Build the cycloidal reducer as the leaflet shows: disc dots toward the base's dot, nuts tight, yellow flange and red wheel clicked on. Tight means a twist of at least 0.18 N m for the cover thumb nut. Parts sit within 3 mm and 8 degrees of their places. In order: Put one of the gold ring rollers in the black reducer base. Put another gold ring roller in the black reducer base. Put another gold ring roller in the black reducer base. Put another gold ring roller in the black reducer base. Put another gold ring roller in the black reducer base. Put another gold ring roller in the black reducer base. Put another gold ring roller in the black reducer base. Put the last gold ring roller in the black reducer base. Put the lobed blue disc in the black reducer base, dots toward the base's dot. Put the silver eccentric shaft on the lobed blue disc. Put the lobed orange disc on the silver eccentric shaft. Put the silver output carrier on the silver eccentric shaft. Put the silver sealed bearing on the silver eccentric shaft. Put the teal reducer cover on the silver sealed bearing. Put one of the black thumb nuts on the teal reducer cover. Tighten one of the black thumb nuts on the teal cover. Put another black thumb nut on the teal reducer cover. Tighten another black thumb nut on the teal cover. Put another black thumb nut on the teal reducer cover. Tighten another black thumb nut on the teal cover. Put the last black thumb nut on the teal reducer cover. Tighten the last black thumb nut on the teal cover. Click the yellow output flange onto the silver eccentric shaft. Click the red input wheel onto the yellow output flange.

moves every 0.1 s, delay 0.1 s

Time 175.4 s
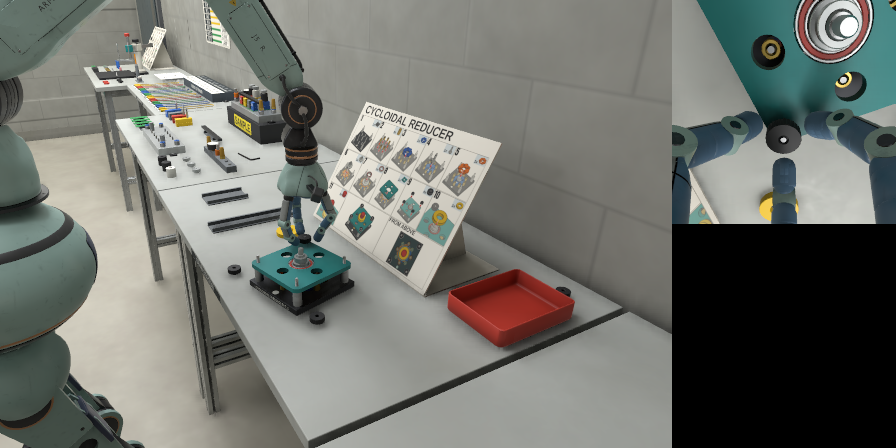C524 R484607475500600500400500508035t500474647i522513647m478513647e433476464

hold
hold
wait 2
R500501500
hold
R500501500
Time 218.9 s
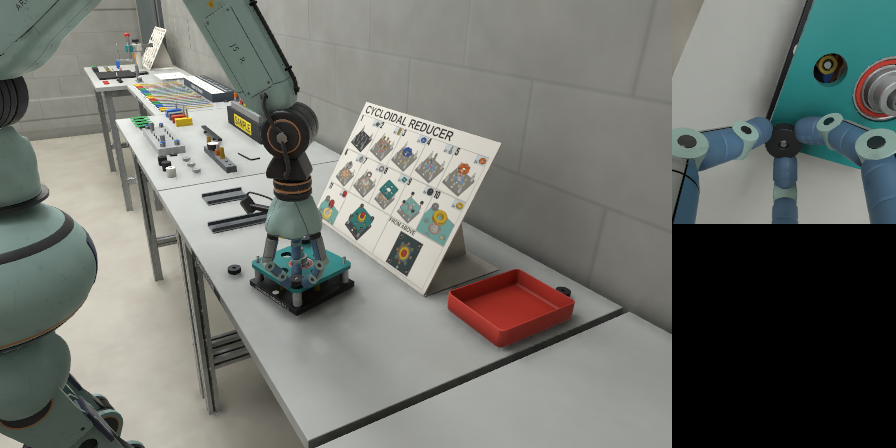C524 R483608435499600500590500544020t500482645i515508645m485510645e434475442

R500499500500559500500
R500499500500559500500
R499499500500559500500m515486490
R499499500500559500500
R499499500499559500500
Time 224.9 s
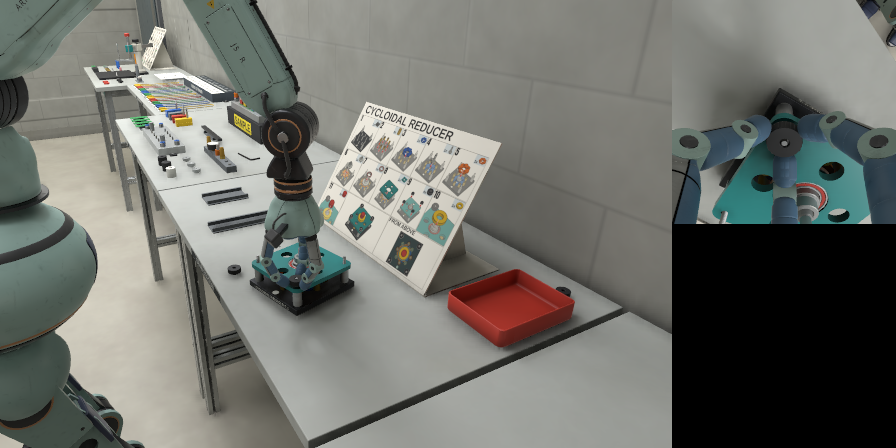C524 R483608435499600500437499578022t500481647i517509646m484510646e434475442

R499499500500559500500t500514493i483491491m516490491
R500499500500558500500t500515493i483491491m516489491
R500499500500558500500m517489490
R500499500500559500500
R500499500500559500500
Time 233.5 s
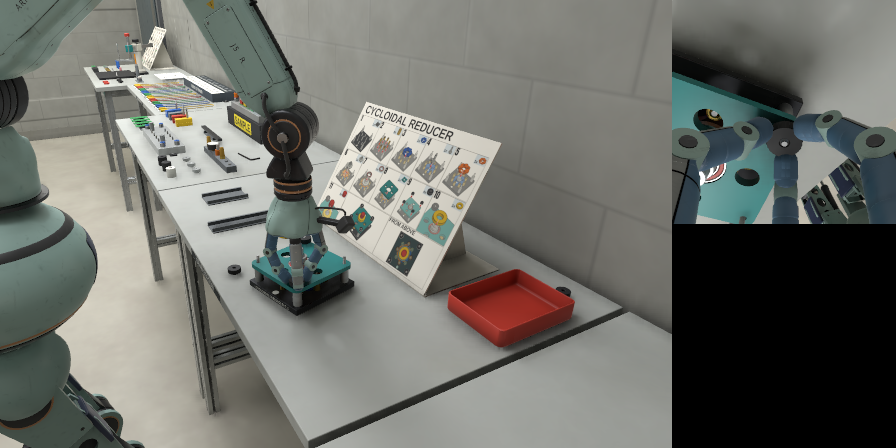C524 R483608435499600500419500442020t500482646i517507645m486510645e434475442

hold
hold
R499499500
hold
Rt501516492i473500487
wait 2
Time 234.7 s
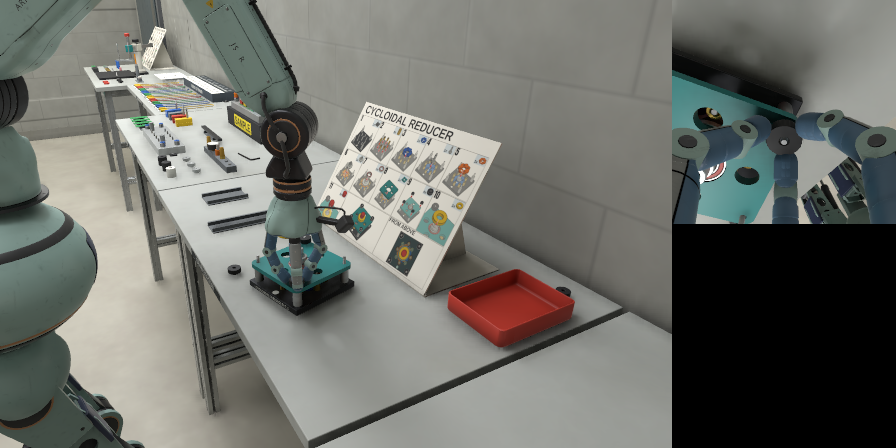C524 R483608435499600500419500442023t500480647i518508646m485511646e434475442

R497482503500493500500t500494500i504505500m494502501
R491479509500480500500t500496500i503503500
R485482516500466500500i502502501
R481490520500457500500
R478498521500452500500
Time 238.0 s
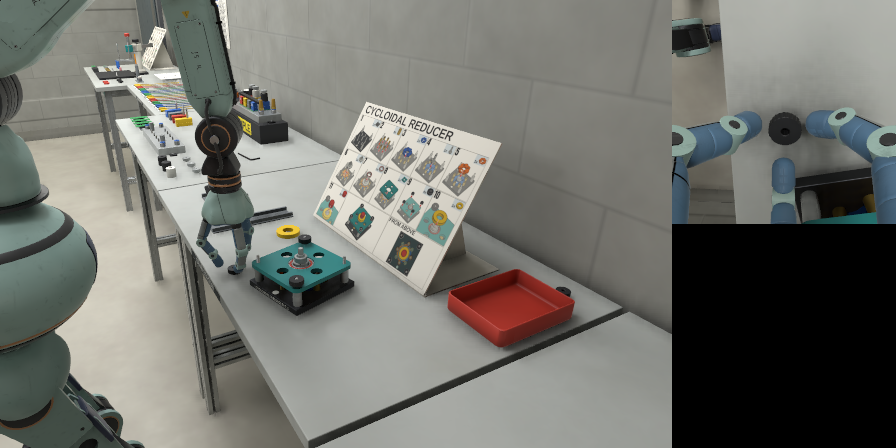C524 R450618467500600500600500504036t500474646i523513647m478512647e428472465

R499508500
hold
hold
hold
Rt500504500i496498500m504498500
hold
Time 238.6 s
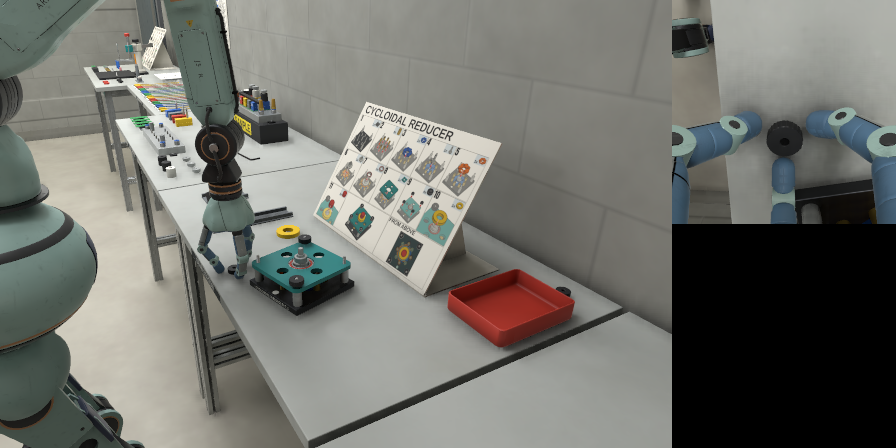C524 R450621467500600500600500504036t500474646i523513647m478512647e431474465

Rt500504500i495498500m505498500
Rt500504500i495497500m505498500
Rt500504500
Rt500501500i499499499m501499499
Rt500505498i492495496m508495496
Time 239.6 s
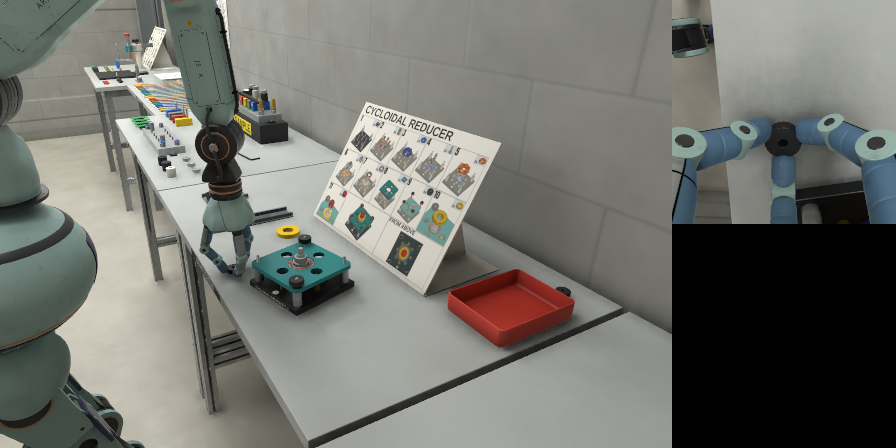C524 R450621467500600500600500504020t500482645i515509645m485508646e431474465

R503479497500482500500
R505478495500469500500
R508479493500459501500
R509481492500453501500
R509484492500451500500
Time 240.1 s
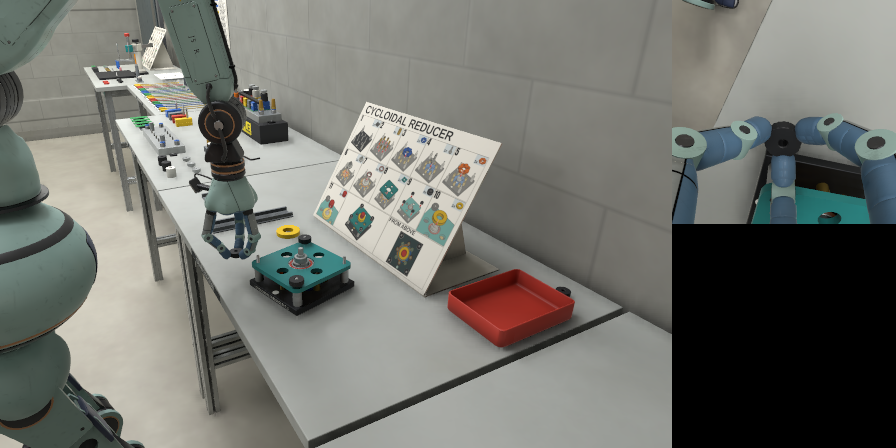C524 R453610465500600500584500555020t500481645i515509645m485508645e424467462

R509487492499450500500
R510488492499450500500
R509488492500450500500
R509490492500451500500
R509490491500450500500
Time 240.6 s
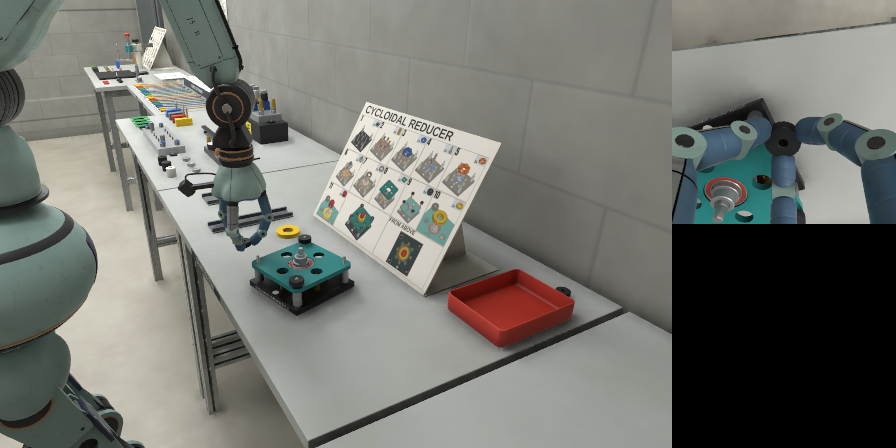C524 R458603460500600501505499600020t500481645i515509645m485508645e421463458

R509491492499450500500m519491490
R509493492499450500500
R508495492500453500500
R508497492500456500500
R506502494499465500500
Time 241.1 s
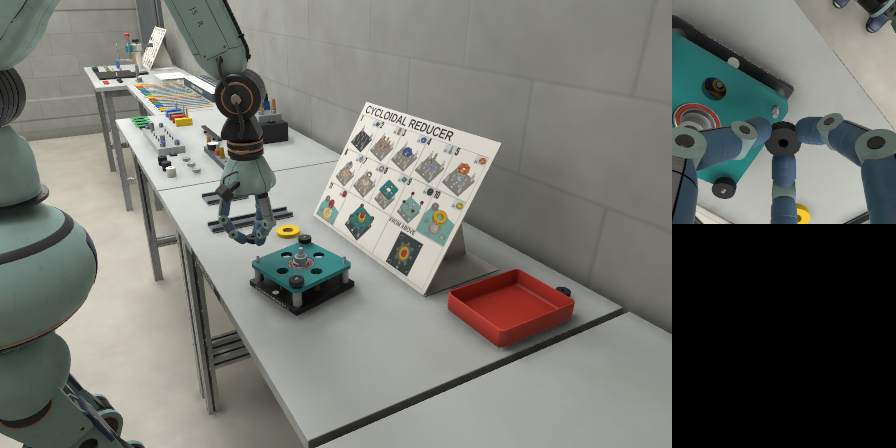C524 R463599456500600500423500564020t500481645i515509645m485509646e420461454

R504507496499476500500
R502507498500486500500
hold
R500501500500499500500
hold
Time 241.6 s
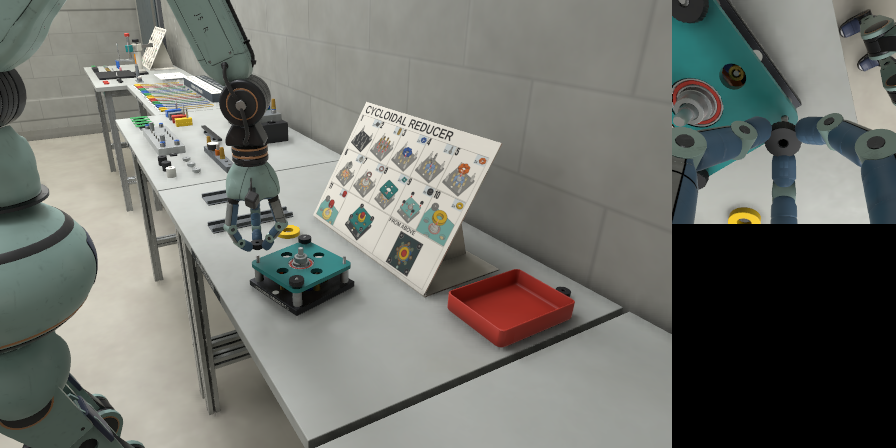C524 R464601454500600500407500536020t500481645i515509645m485509646e422463454

hold
R499505501501500500500
R498510502502500500500
R499511501
R500509501
R500509501
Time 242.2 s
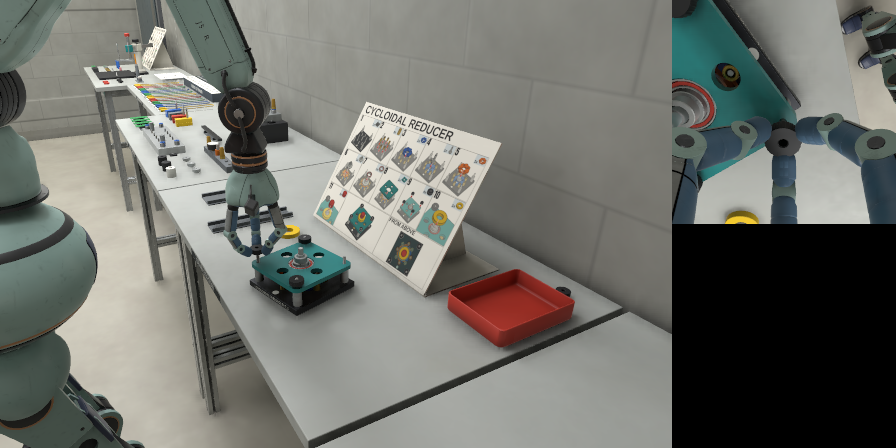C524 R464605455500600502407499536020t500481645i515509645m485509646e424465454

R500508500
R500508500500505500500
R500507500500512500500
R500506500500521500500m516489490
R500506500500531501500
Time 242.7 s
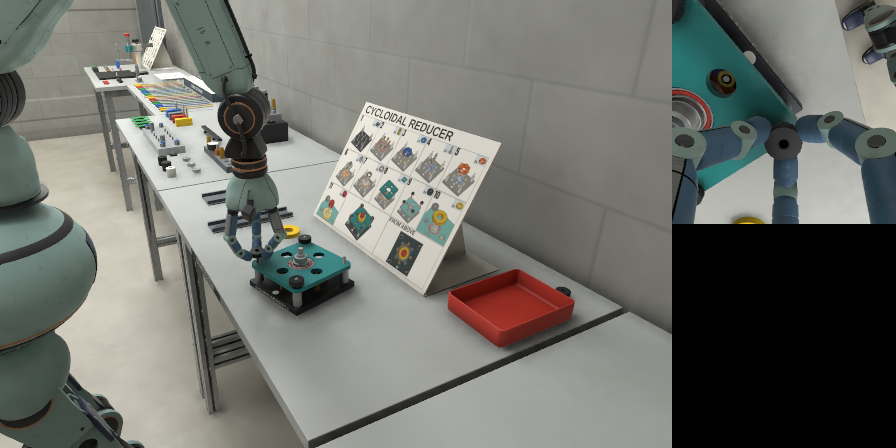C524 R464606455500600502410500544020t500481645i516508645m487509645e425466454

R500506500500542501500
R501506500500550501500
R501505500500554501500
R500504499501556501500
R500501499501555501500m519490490
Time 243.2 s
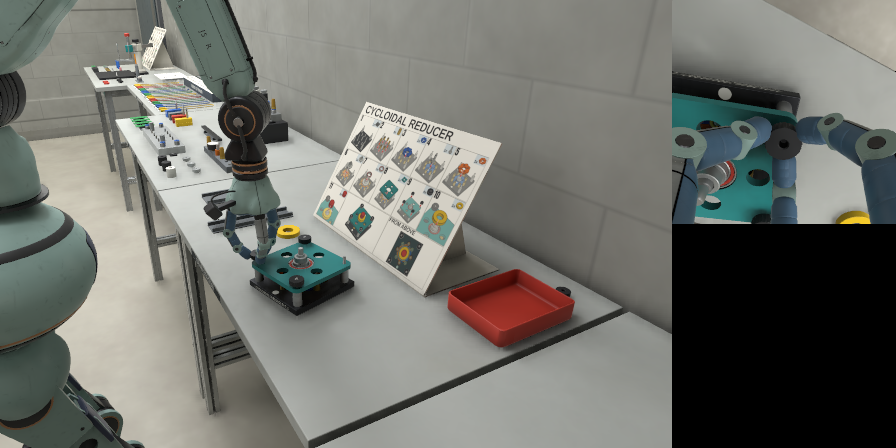C524 R464608455500600502469498595020t500482645i515509645m485509645e426467454

R500500499500555501500
R500500499500555501500
R499500499500555501500i483487489m519490488
R499500499500554501500
R499500499500555501500
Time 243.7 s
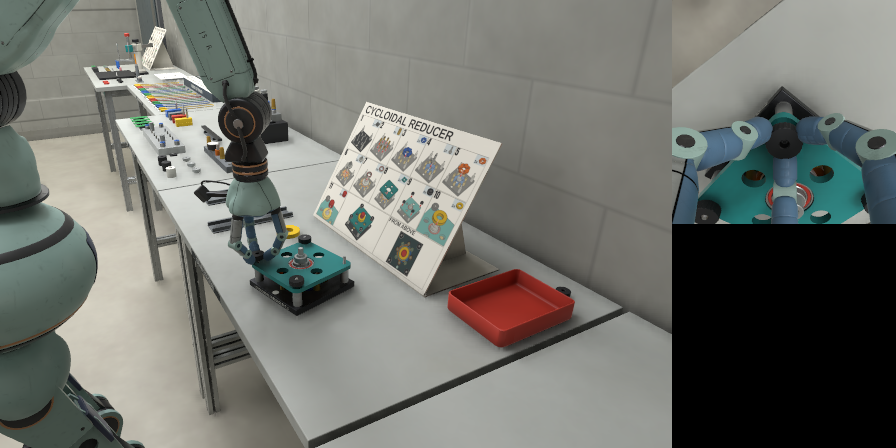C524 R464608455500600502566498575020t500482645i516509646m486509645e426467454

R499500499500555501500
R499500500501555501500
R499500500501555501500
R499500500500555501500
R500500500500555501500
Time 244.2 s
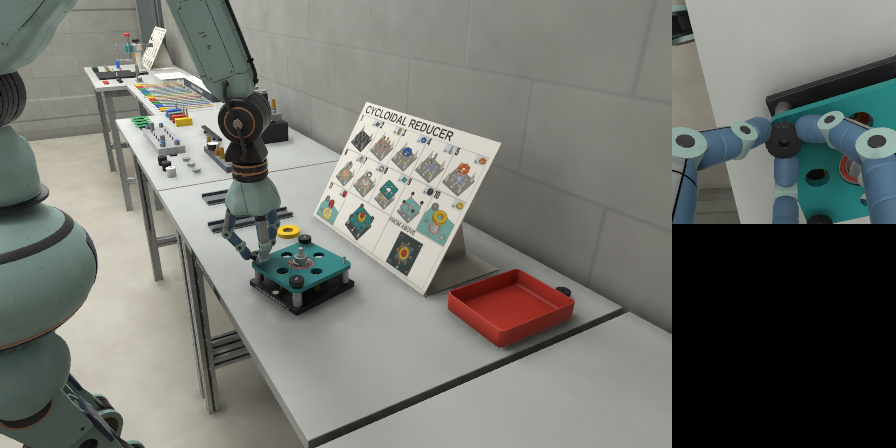C524 R464608455500600502598500481020t500482645i517508646m487510645e426467454

R500500500500555501500
R500500500500554501500
R500500500500554501500i481490489m517490490
R500501500500554501500
R500501500500555500500
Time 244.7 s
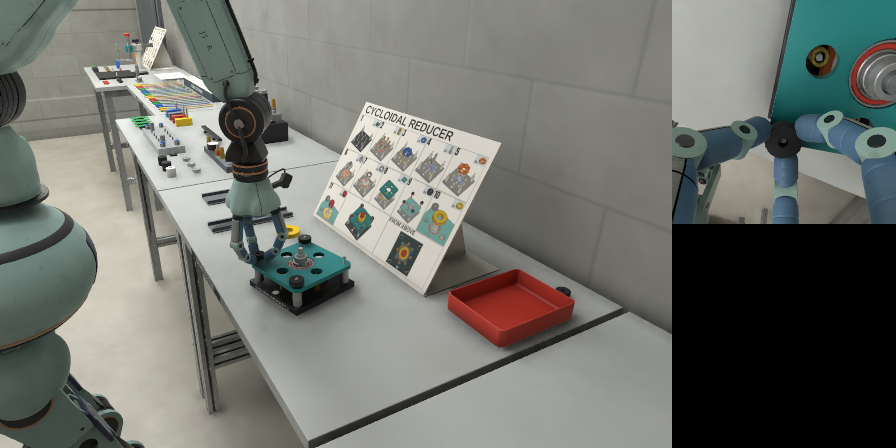C524 R464608455500600502534502406020t500481645i517508646m487509645e427467454

R500500500500554500500
R500499500500555501500
R500500499500554501500
R500500499500554501500
R500500499500554501500
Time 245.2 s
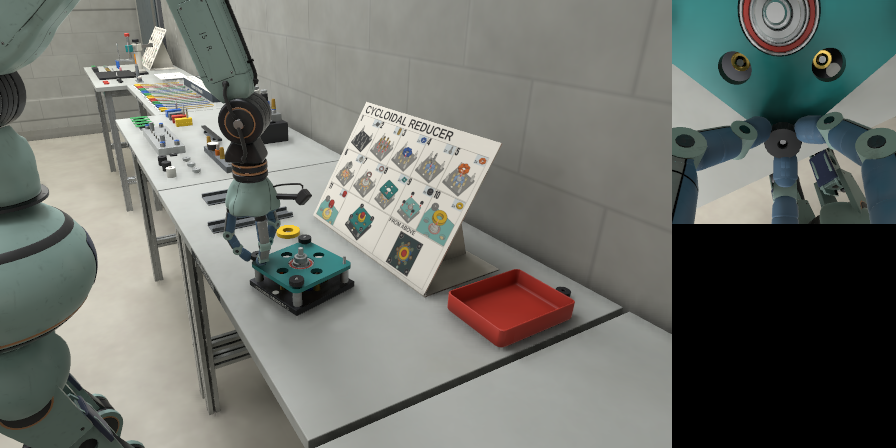C524 R464608455500600502436501423020t500481645i516508645m486509645e427467454

R501500499500551501500i483490491m519490489
R501499499500531500500
R500500499500511500500
R500500499m520490488
hold
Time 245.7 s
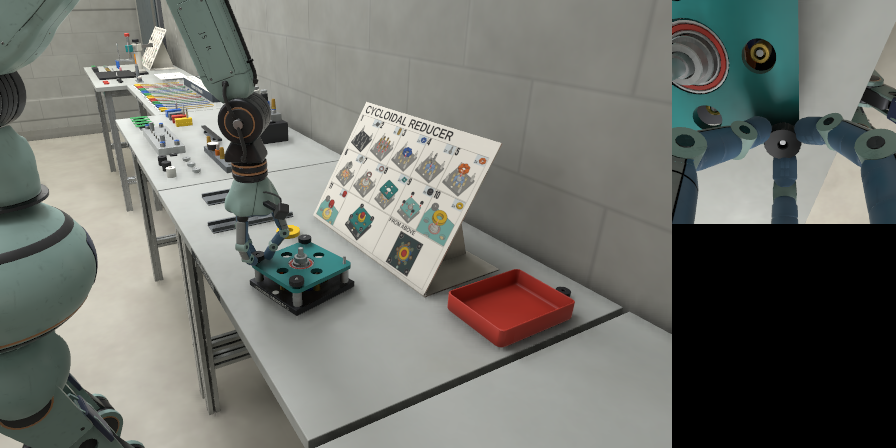C524 R464608455500600502402501482020t500481645i515508645m485509646e427467454

Rt500510495i488492493m516492491
R501500499500498500500t500503498i496497498m506497497
R501500500500495500500t500499500i501500500m499500500
R501500500499488500500t500497500i503501500m497502500
R501500500499478500500t500496500i503501500m497502500
R500500501499463500500
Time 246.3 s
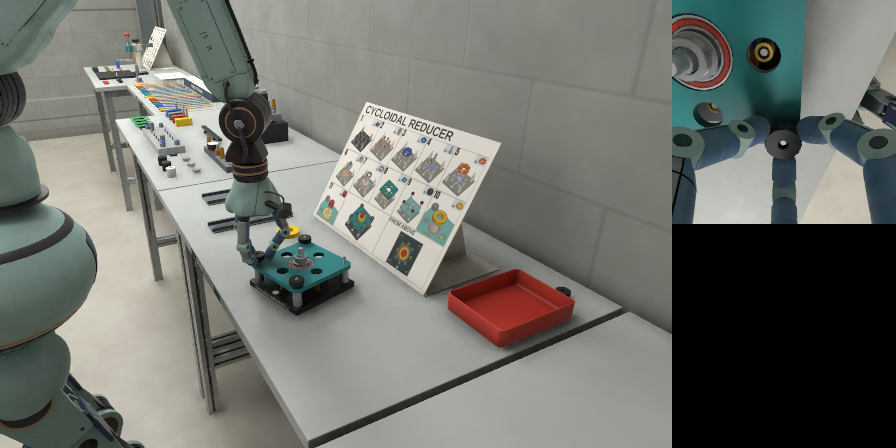C524 R464608455500600501404500473024t500480645i517510646m483510646e427468454

R500500501500450500500t500499500
R500500500500444500500
R500500500500442500500i501501500m498501500
R500500500500443500500t500499501i502502501
R500500500500443500500t500498501i503502501m497501500
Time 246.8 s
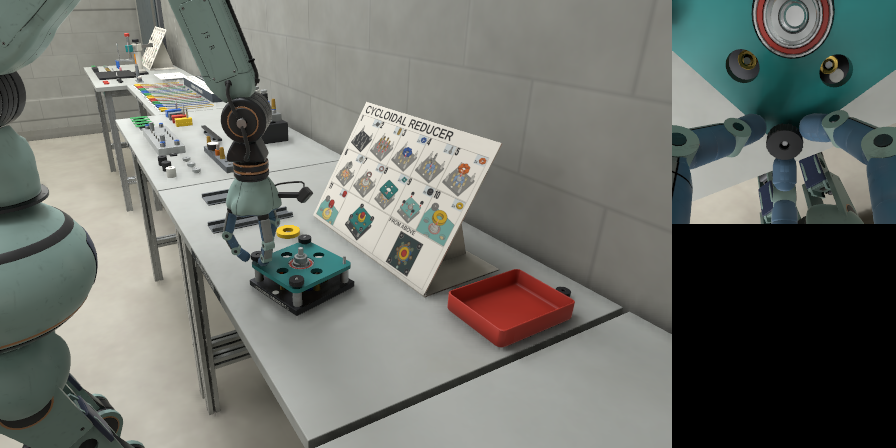C524 R464608456500600500462500408029t500477645i519511646m481512646e427468455

R500500500500443500500t500498501
R500500500500443500500
R500500500500443500500
R500500500500443500500t500499500
R500500500500443500500
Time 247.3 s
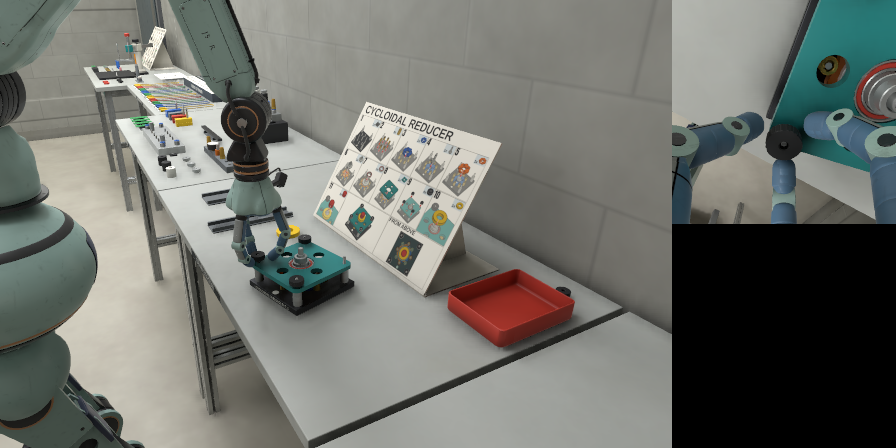C524 R464608456500600500564500424034t500475646i521512646m478513646e427468455

R500500500500443501500
R500500500500443501500
R500500500501443500500
R500500500501442500500
R500500500500443500500
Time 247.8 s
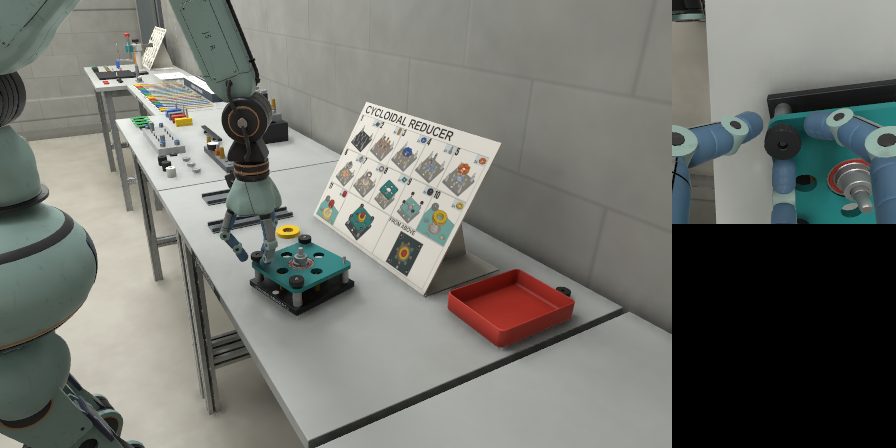C524 R464608456499600501598500521035t500475646i522512646m478513646e427468455

R500500500500444500500
R500500500500442500500
R500500500500443500500
R500500500500442500500
R500500500500442500500
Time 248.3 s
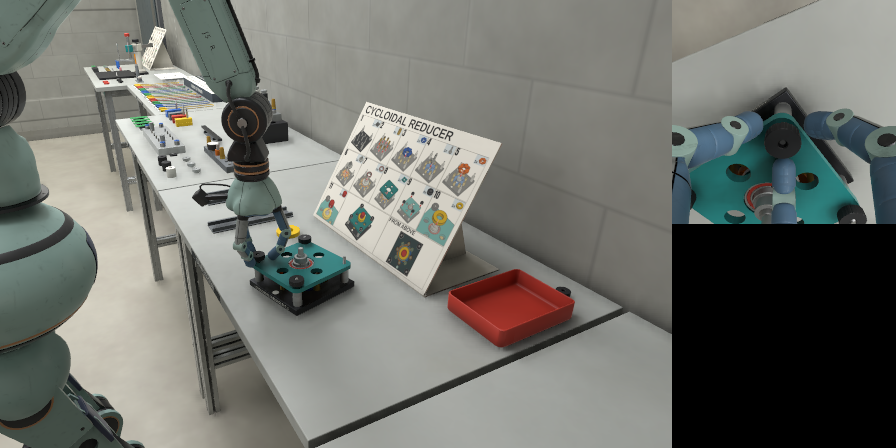C524 R464608456499600501527500596035t500475646i522512646m478513646e427468455

R500500500500443500500
R500500500500443500500
R500500500500442500500
R500500500501442500500
R500500500501446500500
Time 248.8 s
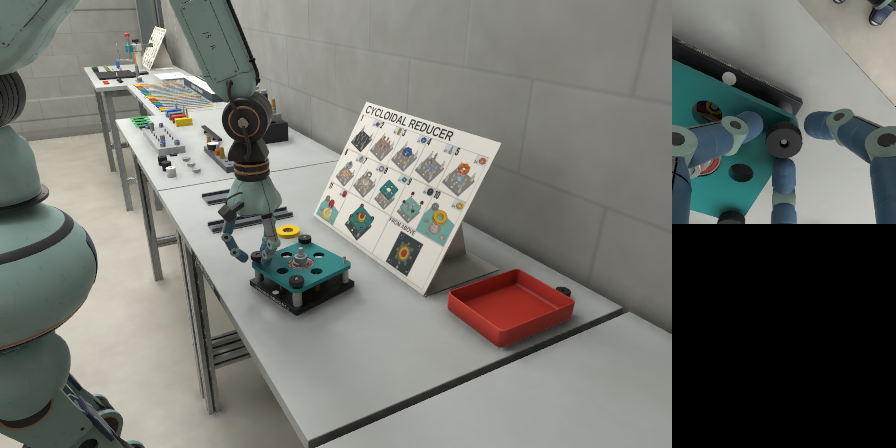C524 R464608456499600500427499568035t500475646i522512646m478513646e427468455

R500500500500467499500
R500500500500488499500
R500500500500498500500
hold
hold
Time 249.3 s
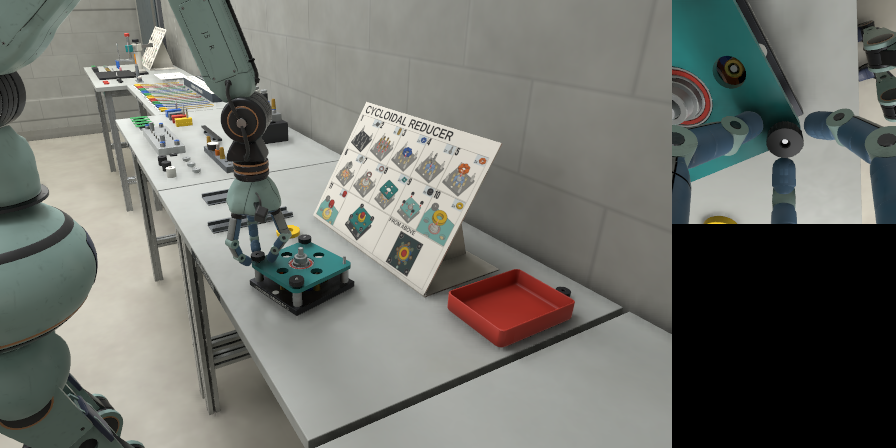C524 R464608456500600500403499523035t500475646i522512646m478513646e427468455

R499499499500502500500t500505500i496498500m503498500
R499499499500505500500
R499499499500512500500i496498500m503498500
R500500500500521500500t500505500i496498500m504498500
R500500500500537500500i497498500
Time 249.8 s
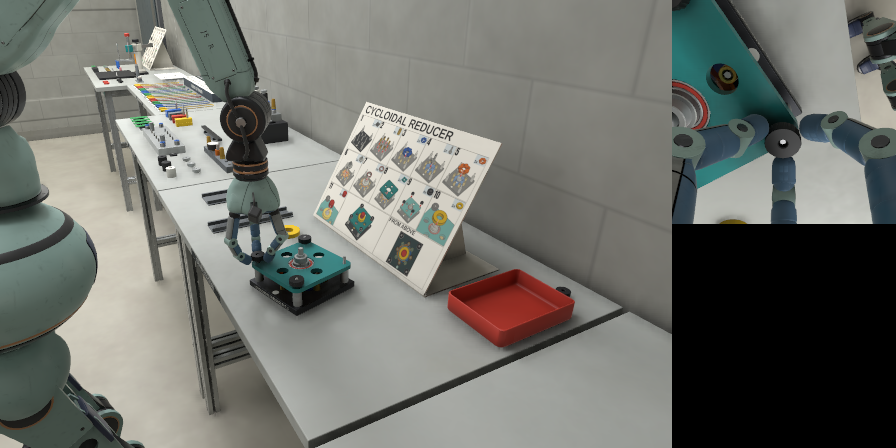C524 R464608455500600501407499536026t500479646i518510647m481511646e426467454

R500500500500551500500t500501500i500499500m501499500
R500500500500556500500t500505497i492496496m506496497
R500500500500558501500t500511495i485492492m513492493
R500500500500558501500t500514493i481491489m517489490
R500500500500559500500t500514493i481491489m517489490
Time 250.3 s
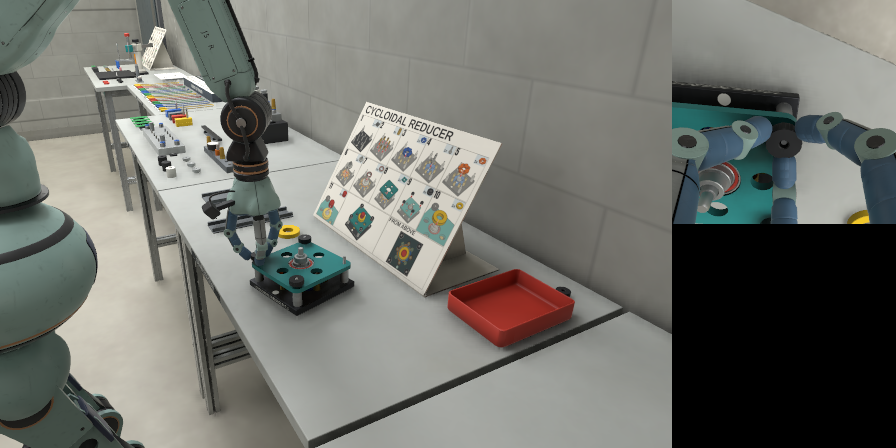C524 R464608455499600501467499594021t500482646i516508646m484510646e426467454

R500500500500558500500t500514493
R500500500500558500500
R500500500500559500500
R500499500500558500500
R500500500500557501500
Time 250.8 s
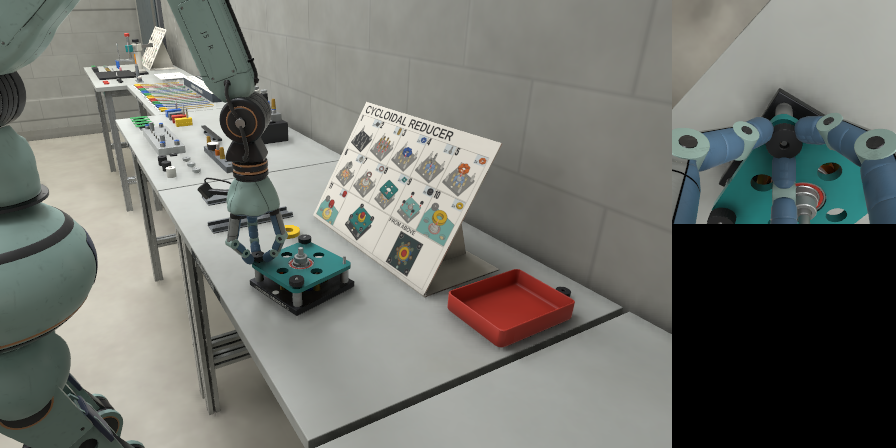C524 R464608455500600501577500563020t500483646i515509646m484509645e427467454

R500500500500558501500
R500500500500559500500
R500500500499557500500
R500499499500558500500
R500500499500559500500
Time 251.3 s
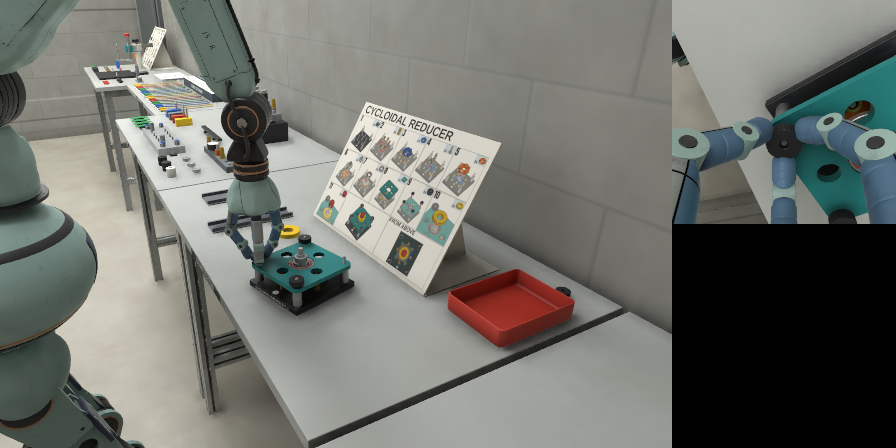C524 R464608455499600500592501461020t500483646i515509646m484509645e427468455

R500500499500558500500
R499500500500558500500
R499500500500558500500
R499500499500558500500
R499500499500558500500
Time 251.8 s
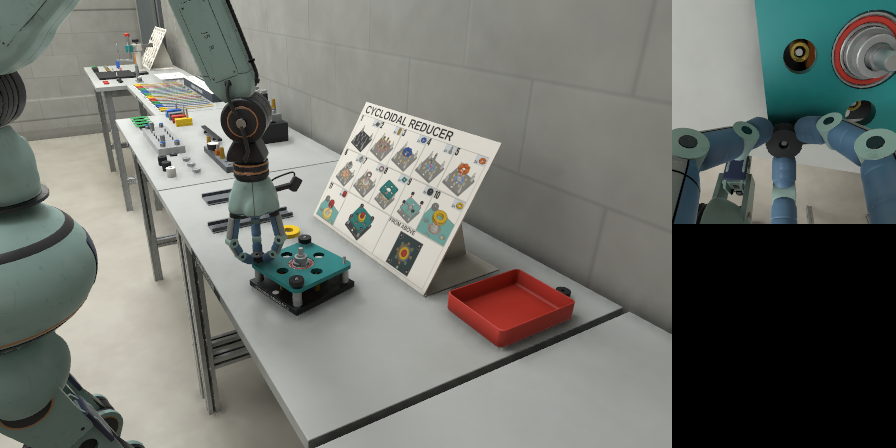C524 R464608455500600501517501402020t500482646i515508646m484509645e427468454

R499500500500558501500
R499500500500558501500
R499500500499558500500
R499500500499557500500
R499500500500554500500
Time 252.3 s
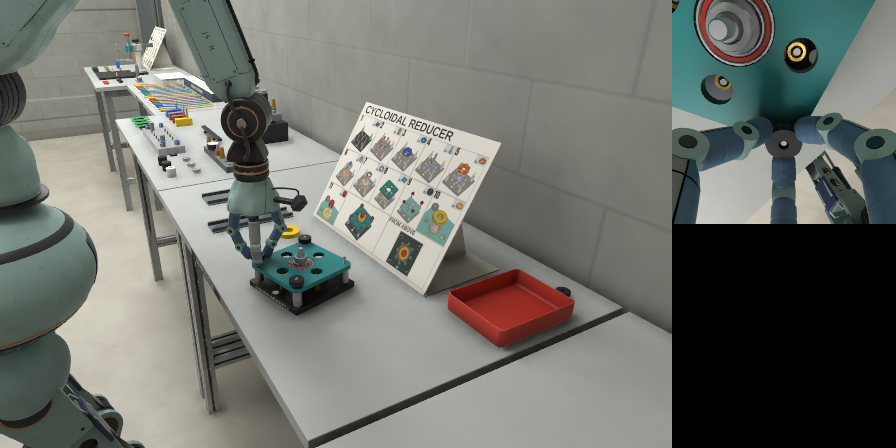C524 R464608455500600500414500449020t500482646i515508646m484509645e427468454

R499500500500534500500
R499500500500512500500
hold
hold
R499500500500498501500t500507497i490496496m509495496
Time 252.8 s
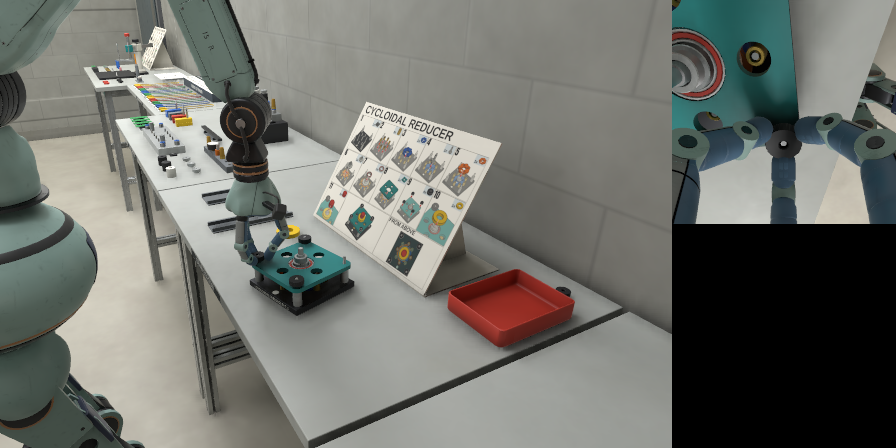C524 R464608455500600501401500488020t500482646i515508645m484509645e427468454

R499500500500495501500t500501500i499500500m501500500
R500500500500488500500t500498500i502501500m498501500
R500500500500479500500t500496500i504502500m497502500
R500500500500463500500m497502500
R500500501500449500500
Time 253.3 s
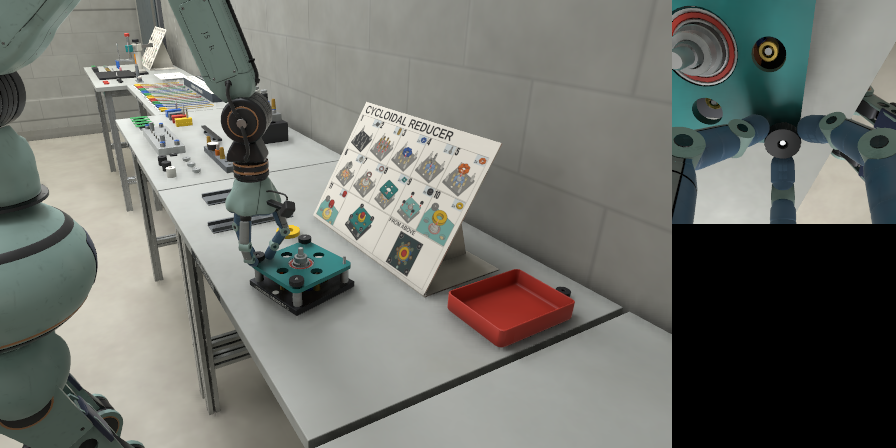C524 R464608455499600501405499470025t500479646i517510646m482509646e427468454

R500500500500442500500t500498500i502501500
R500500500500442500500t500498500i502502500m499501500
R500500500501442500500t500498500m499502500
R500500500501442500500i502501500
R500500500500442500500i501501501m499501501
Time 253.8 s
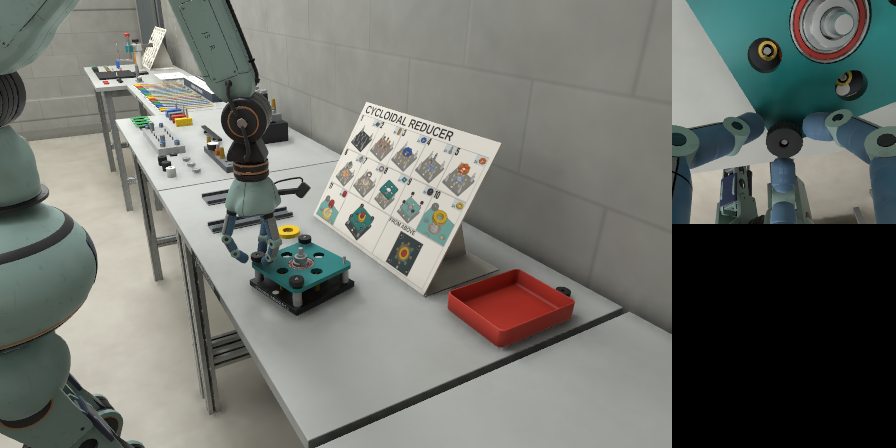C524 R464608455499600500489500401032t500476646i521512646m479512646e427468455

R500500500500441500500
R500500500501442500500t500499500
R500500500501441500500
R500500500500442500500
R500500500500441500500
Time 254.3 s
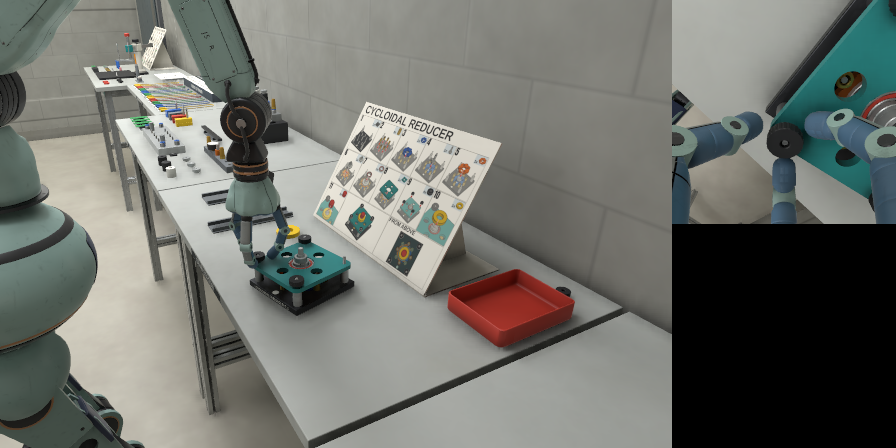C524 R464608455499600501584501446035t500475646i522513647m478513647e427468454

R500500500500441500500
R500500500500442500500
R500500500500442500500
R500500500500442500500
R500500500500442500500
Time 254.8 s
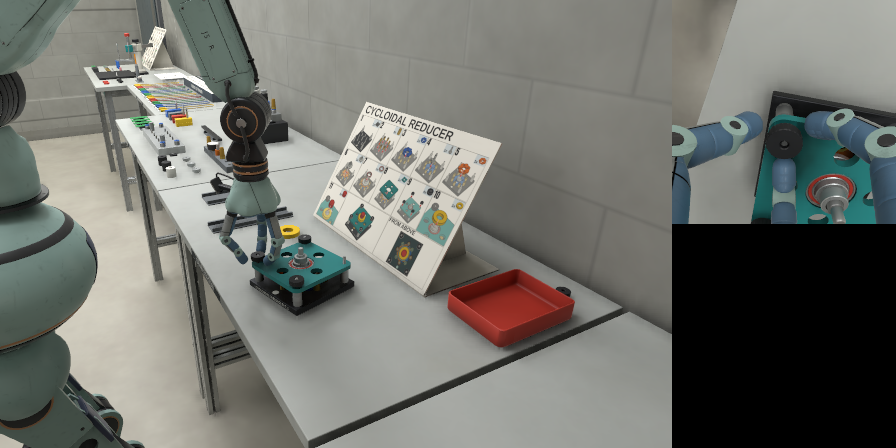C524 R464608455500600500586500551035t500474646i522513647m478513647e427467455

R500500500500441500500
R500500500500441500500
R500500500500442500500
R500500500500442500500
R500500500500442500500
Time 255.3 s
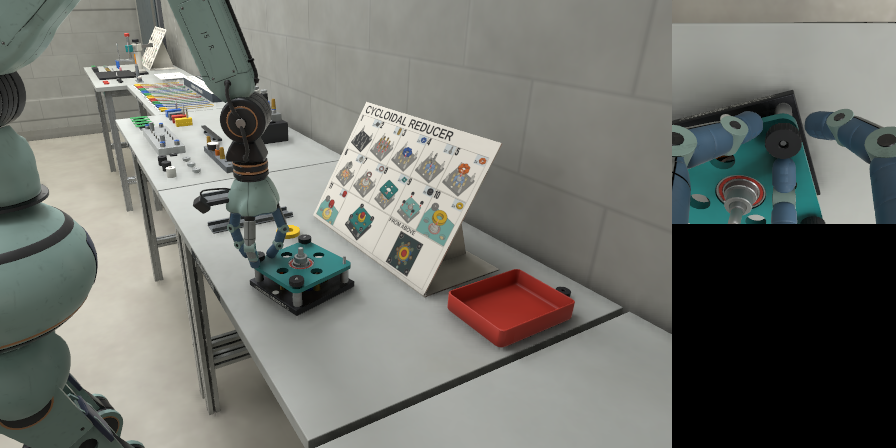C524 R464608455500600501492499600035t500474646i522513647m478513647e427467455

R500500500500442500500
R500500500500442500500
R500500500500442500500
R500500500500445500500
R500500500500466500500
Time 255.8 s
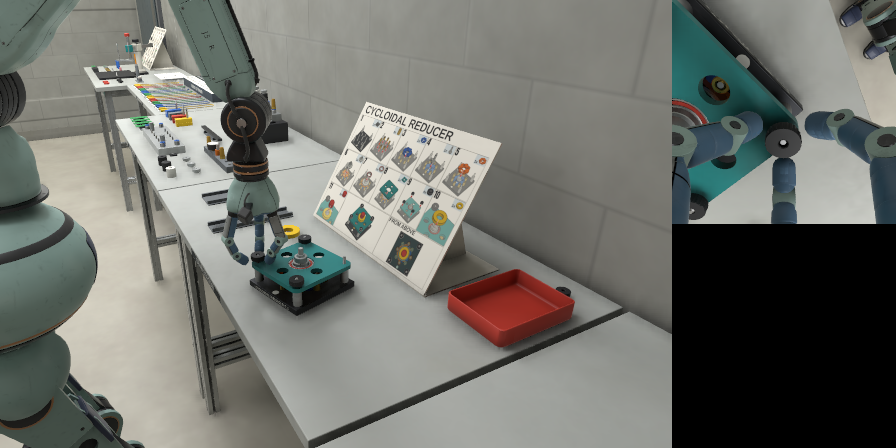C524 R464608455499600500408499539035t500474646i522513647m478513647e427468455

R500500500500487500500
hold
hold
R500500500500502500500t500504501i495497500m505497500
R500500500500505500500
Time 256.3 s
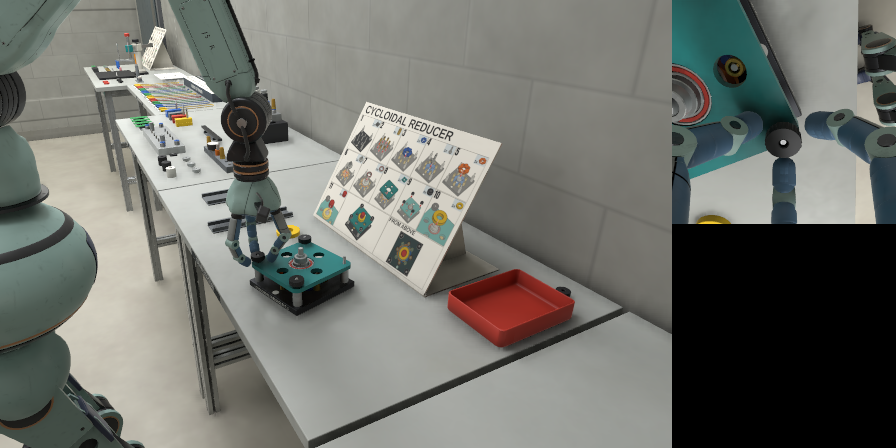C524 R464608455499600500402499519035t500474646i522513647m478513647e427468455

R500500500500512500500t500505500i495497500m505497500
R500500500500522500500i499499499m502499499
R500500499500537500500t500506498i494496497m507496497
R500500499500550500500t500511495i487492493m513492493
R500500500500557500500t500516492i480489489m520487488
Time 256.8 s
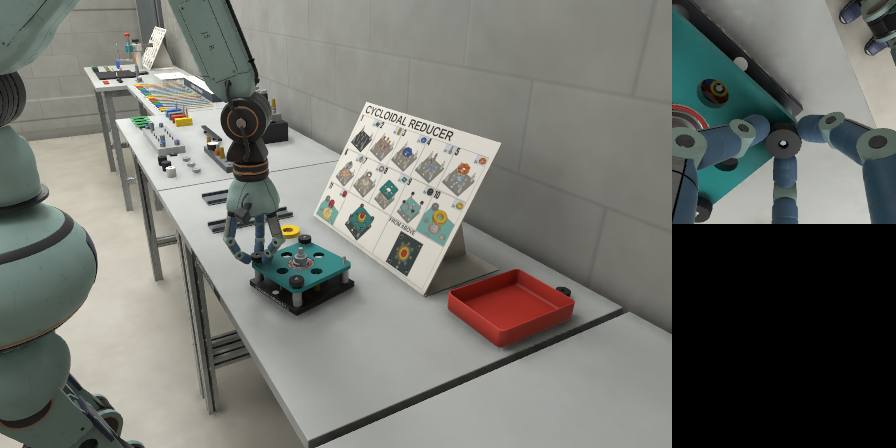C524 R464608455499600501420499560023t500480646i516509646m484511647e427468454

R500500500500559500500
R501500500499559500500m519486488
R501499500499559500500i481491489
R500499500500559500500
R500500499500559500500
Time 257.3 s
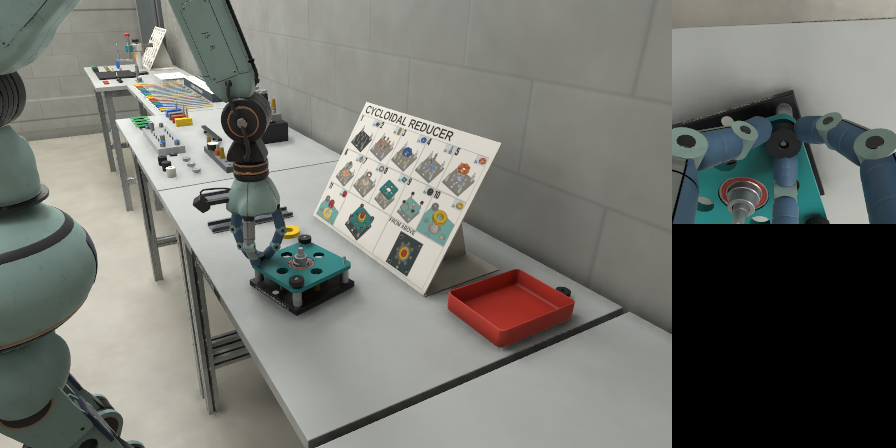C524 R464608455500600500519500598020t500482646i515508646m485510646e427468455

R500500499500558500500
R500499500500559500500
R500499499500559500500
R500500499500559500500
R500500499500559500500
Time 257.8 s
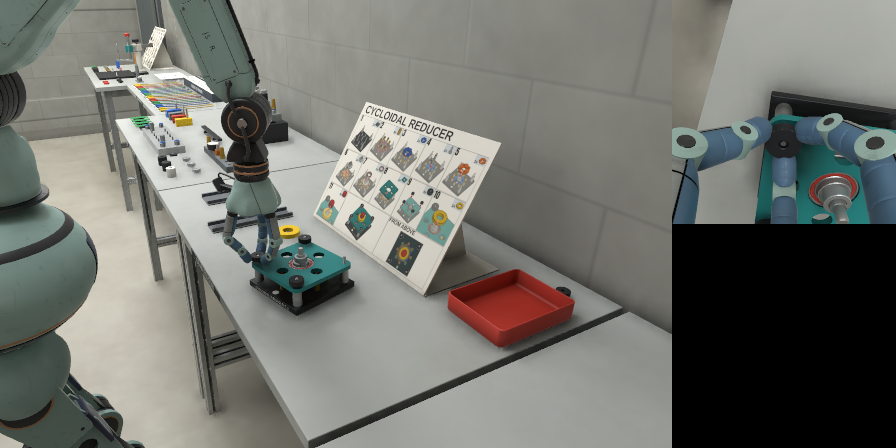C524 R464608455500600500596500528020t500482646i515509646m485509646e427468455

R500499499500559500500
R500499499500558500500
R499500500500559500500
R499500500500559500500
R499500500500559500500
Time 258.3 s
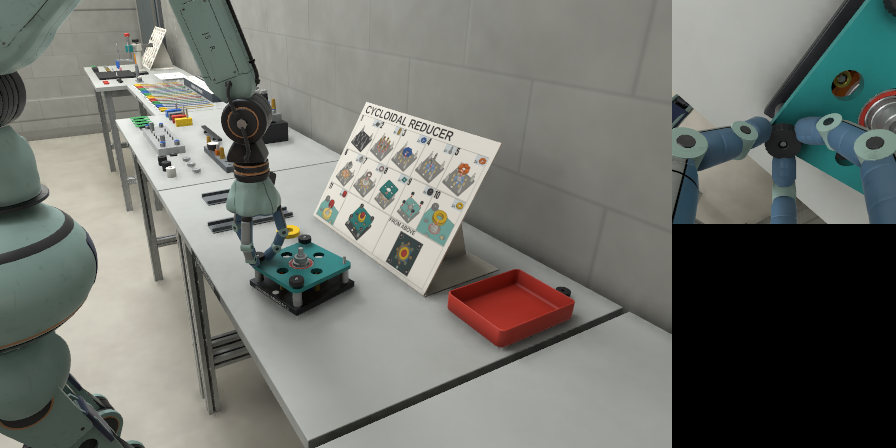C524 R464608455500600500575501434020t500482646i515509646m485509646e427468455

R499500500500559500500
R499499500500558500500
R499499500500558500500
R500500500500557500500
R500500500500559500500
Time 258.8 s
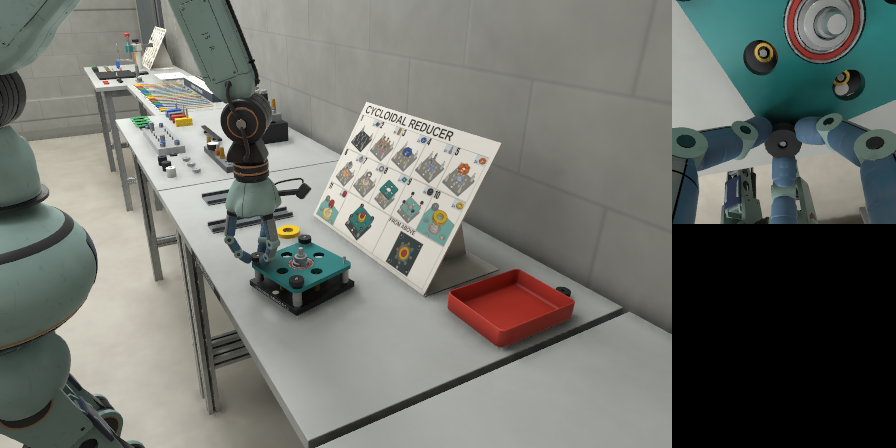C524 R464608455500600501464500407020t500482646i515509646m485509646e427468454

R500500500500559500500
R500500500500558500500
R500500500500554500500
R500500501500534500500
R500499501500512500500
